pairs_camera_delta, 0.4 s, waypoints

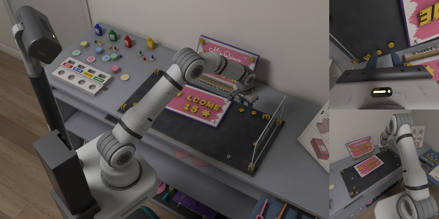R 380 -21 1883, 19 56 81, -65 -55 53, 39. Base. Camera 1487, -5 -67 -74

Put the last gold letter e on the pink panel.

position x=+84 y=+13 z=-7 rotation rx=+3.2 ry=+32.0 rz=+28.6 | base forward=+0 left=+0 turn_left=+0.0
